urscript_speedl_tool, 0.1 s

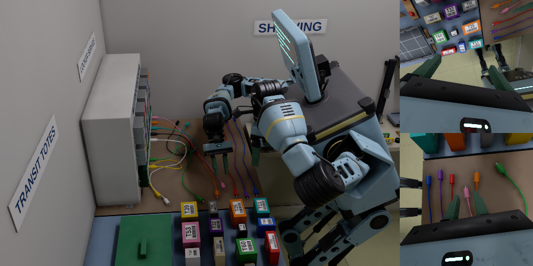R 81 992 1276, 14 82 -56, -97 0 -25, 32. L 189 722 1031, 0 100 0, 41 0 91, 110. Base. Camera 1056, 0 53 85, 100 1 0

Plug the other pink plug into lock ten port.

speedl(in_tool([-0.045, -0.017, 0.106, 0.00, 0.00, 0.00]), a=5) # right
rq_move(182) # right
speedl(in_tool([0.000, 0.000, 0.000, 0.00, 0.00, 0.00]), a=5) # left
rq_move(0) # left
set_base([0.000, 0.000, 0.00])
